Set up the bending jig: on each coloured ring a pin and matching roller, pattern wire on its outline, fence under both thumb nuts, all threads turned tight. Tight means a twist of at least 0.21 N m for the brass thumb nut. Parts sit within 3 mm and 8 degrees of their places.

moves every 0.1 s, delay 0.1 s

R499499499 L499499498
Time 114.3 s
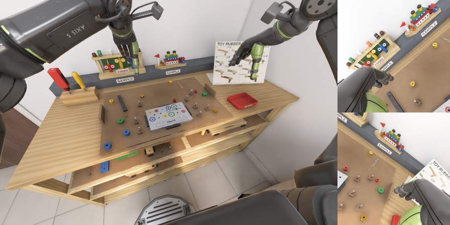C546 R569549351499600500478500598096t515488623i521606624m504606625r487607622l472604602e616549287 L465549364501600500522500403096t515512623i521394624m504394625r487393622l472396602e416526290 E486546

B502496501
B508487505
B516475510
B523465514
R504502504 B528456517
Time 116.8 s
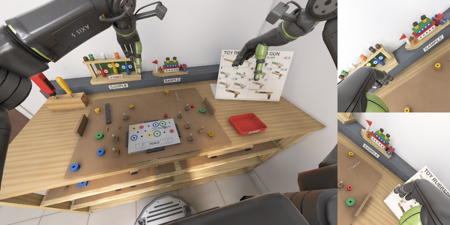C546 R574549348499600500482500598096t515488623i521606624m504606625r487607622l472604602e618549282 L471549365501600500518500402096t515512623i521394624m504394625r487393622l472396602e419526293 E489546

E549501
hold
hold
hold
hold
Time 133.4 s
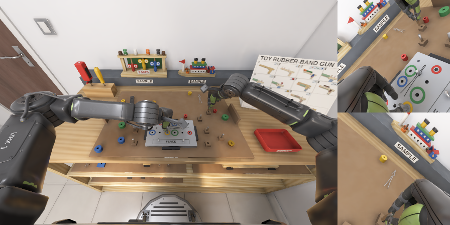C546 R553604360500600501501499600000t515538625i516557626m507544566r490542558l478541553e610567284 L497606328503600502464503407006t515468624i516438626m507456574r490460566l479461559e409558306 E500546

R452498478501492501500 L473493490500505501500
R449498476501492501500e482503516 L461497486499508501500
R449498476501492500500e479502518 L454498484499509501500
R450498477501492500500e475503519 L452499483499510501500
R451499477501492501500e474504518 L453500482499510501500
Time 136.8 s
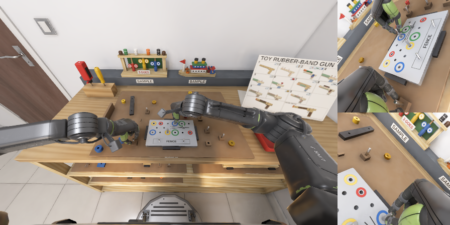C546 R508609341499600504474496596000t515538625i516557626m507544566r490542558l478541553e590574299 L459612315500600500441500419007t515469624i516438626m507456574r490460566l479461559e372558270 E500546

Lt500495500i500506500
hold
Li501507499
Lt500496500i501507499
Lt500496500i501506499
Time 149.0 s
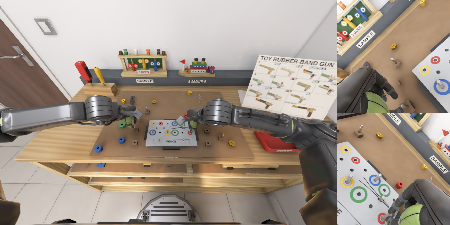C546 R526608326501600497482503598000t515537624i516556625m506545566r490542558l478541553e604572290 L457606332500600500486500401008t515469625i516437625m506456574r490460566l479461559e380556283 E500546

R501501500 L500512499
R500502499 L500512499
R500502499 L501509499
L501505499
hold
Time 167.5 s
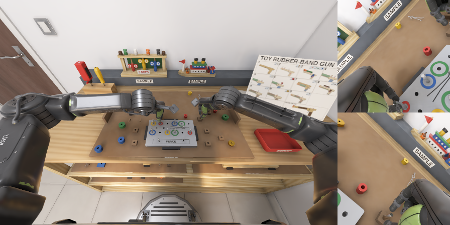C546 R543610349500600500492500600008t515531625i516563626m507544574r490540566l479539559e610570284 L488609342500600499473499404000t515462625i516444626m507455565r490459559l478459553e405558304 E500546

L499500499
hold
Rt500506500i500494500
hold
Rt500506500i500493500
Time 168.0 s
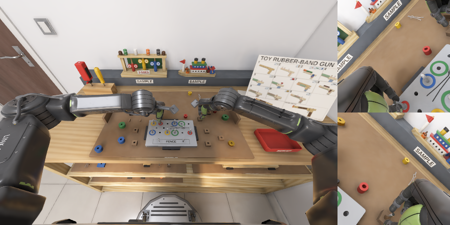C546 R543611349500600500492500600004t515533625i516561626m507544574r490541566l479539559e610571284 L488609342500600499473499404000t515462625i516444626m507455565r490459559l478459553e405558304 E500546

Rt500506500i501493500
Rt500506500i501493500
Rt500504498i501495498
Rt501507497i501492497m500500497r500500498l500500498
Rr500500497
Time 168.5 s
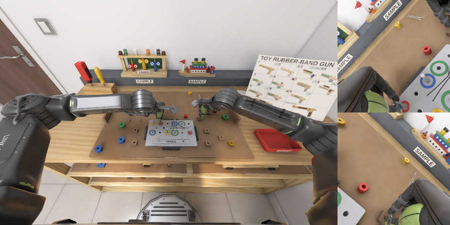C546 R543611349500600500492500600000t515537625i516556626m507544574r490540566l479539559e610571284 L488609342500600499473499404000t515462625i516444626m507455565r490459559l478459553e405558304 E500546

Rt501510497i501490497m500500497l501500497
Rm500500497r500500497
Rm500500497r500500497l501501498
Ri502490497m500500497l500500498 Lt502491497r500499499
Rm500500497r500500497l500500498
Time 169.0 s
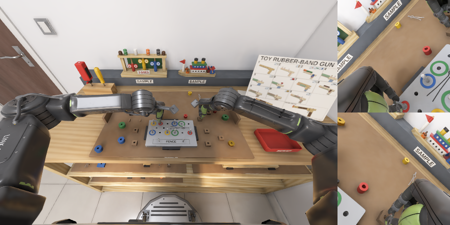C546 R543611349500600500492500600000t515538625i516556626m507544569r490540561l479540556e610571284 L488609342500600499473499404000t515462625i516444626m507455565r490459559l478459553e405558304 E500546

L500500499
Rm500501498r500501498l500501498 L500502499
L499504499t501493498i501507498
Lt500498499i500502499
Lt500501500i500499500
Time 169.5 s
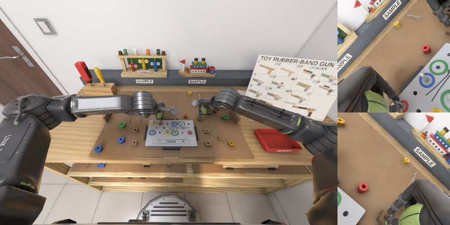C546 R543611349500600500492500600000t515538625i517556626m507545566r490541559l478541553e610571284 L488611342500600499473499404000t515462625i516444626m507455565r490458558l478459553e405559304 E500546

L500499499t500503500i500497500
Lt500505500i499495500
R500499499 Lt500506499i499493499m500501503r500500502l500501502
Lt500504499i499496499m500501505r500500504l501502503
Lt500501500m500500504r500501504l501502503
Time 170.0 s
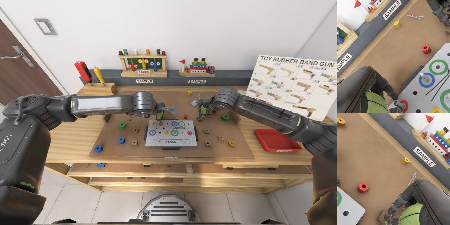C546 R543611349500600500492500600000t515538625i517556626m507545566r490541559l478541553e610571284 L488611342500600499473499404006t515468624i515438626m507456567r490458559l478460554e405559304 E500546

Lm500499503r500500503l501501503
Li500501500m500500502r500500502
L499498499m500500502r500500502l500500502
L499494499m499500502r500500502
R499498499t502509498r500501499 L500488499m499500502l500500501
R499493499 L500484499r500501501l500499501
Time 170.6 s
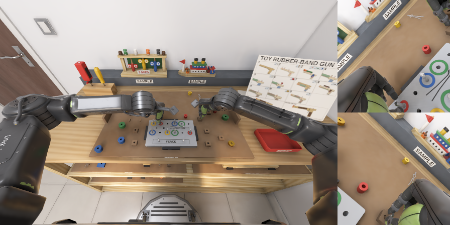C546 R543611349500600500492500600000t515538625i517556626m507545566r490541559l478541553e610571284 L488610342500600499473499404006t515468625i515438625m507456572r490459564l479462558e405558304 E500546

R499487499 L498482500t500506500i500494500r500501501
R500483499 L487486508500498500500t500509500i500491500m500501501
R498482498 L474493517500496500500r500501501
R486486495500498500500 L464496525500495500500
R472491490500497500500 L458498530500493500500
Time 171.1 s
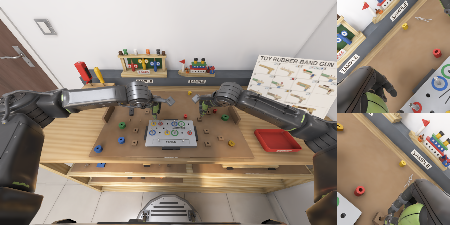C546 R542605349500600501492499600000t516538625i517556626m507545566r490542558l478541553e609568285 L482603346500600499476499403017t515476625i516431625m506457574r490460565l478461559e402555302 E500546

R462496486500496500500 L456499531501492500500
R456498483500494500500e475501521 L455499531501493500500
R456501483500494500500e473500521 L456499531500493500500
R462503485500495500500 L457499531500492500500
R476506490 L457499531501492500500
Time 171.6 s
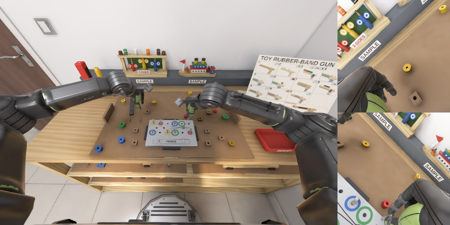C546 R523603342500600500483500599000t516538625i517556626m507545566r490542558l478541553e599568294 L459603364500600499489499401019t515477625i516429625m506457574r490460566l479461559e393555295 E500546

R490508495500498501500 L457499531501493500500
R498506497 L457499531501493501500
L459501530501493501500
L464510527501493500500
L469518522500493500500
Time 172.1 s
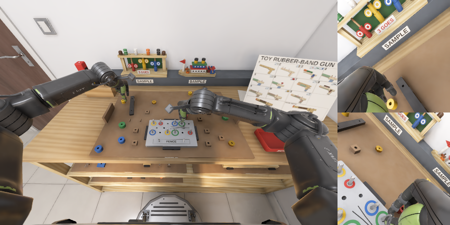C546 R516606340499600500479500598000t516538625i517556626m507545566r490542558l478541553e595571297 L435603382500600500503500400019t515477625i516429625m506457574r490460566l479461559e392555294 E500546

L482519512500495500500
L495515504
L501508500501499501500
hold
L501499498
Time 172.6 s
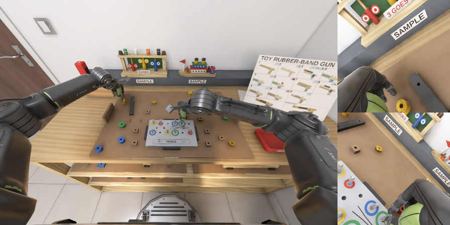C546 R516606340499600500479500598000t516538625i517556626m507545566r490542558l478541553e595571297 L426612389500600500511500401019t515477625i516429625m506457574r490460566l479461559e394559296 E500546

hold
R500499500
hold
hold
L502498498
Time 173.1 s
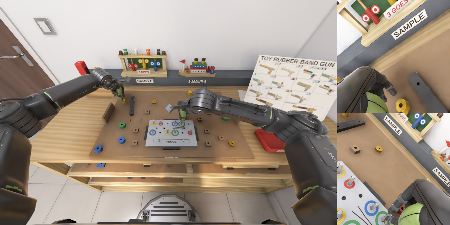C546 R516606340499600500479500598000t516538625i517556626m507545566r490542558l478541553e595571297 L426612389500600500511500401019t515477625i516429625m506457574r490460566l479461559e394559296 E500546

hold
hold
hold
R502500499
hold
R503501500
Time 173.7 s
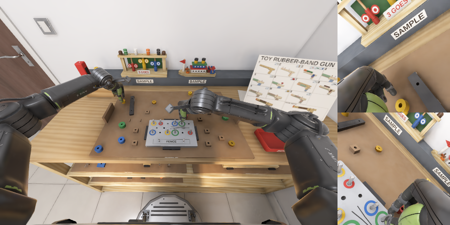C546 R516606340499600500479500598000t516538625i517556626m507545566r490542558l478541553e595571297 L426612388500600500511500401019t515477625i516429625m506457574r490460566l479461559e394559296 E500546

R503501500
R502501500
R501501500
R501501500
R501501499
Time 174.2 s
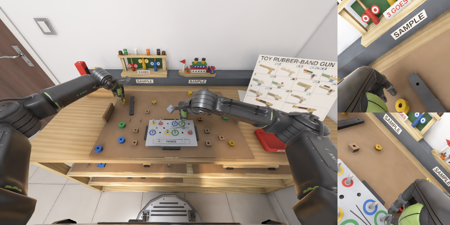C546 R517607340499600500479500598000t516538625i517556626m507545566r490542558l478541553e596571296 L426612388500600500511500401019t515477625i516429625m506457574r490460566l479461559e394559296 E500546

R501502499
R500502499
R500501499
hold
hold
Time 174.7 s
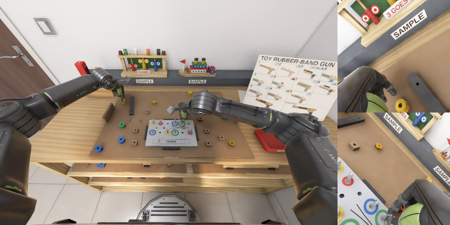C546 R517609341499600500479500598000t516538625i517556626m507545566r490542558l478541553e596572296 L426612388500600500511500401019t515477625i516429625m506457574r490460566l479461559e394559296 E500546

hold
hold
R501499499
R502499499
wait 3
R501501499t503517494i503482493r500500501l500500501
